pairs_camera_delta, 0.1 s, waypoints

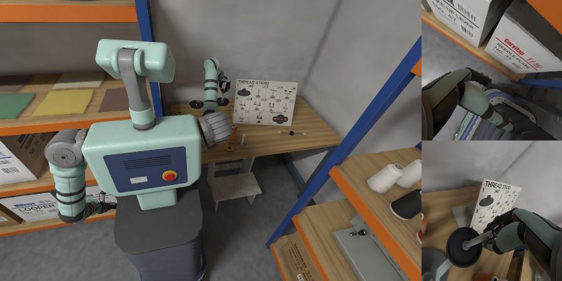R 81 -306 1214, -5 70 71, 91 -26 32, 5, tips 11 29 104, 21 51 105, 5 43 104. L -534 396 1196, 84 16 52, 54 -33 -78, 81, tips 13 10 103, 18 -89 104, 3 -89 105. Base. Camera 1657, 6 -71 -70

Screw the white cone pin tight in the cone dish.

R: position x=+0 y=+0 z=+0 rotation rx=+0.8 ry=-11.2 rz=-11.0 grip=+2 thumb thumb_x=+0 thumb_y=+0 thumb_z=+0 index index_x=-1 index_y=+2 index_z=+0 middle middle_x=+0 middle_y=+1 middle_z=+0 | L: position x=+1 y=+0 z=+0 rotation rx=+0.2 ry=-0.1 rz=+0.1 | base forward=+0 left=+0 turn_left=+0.0
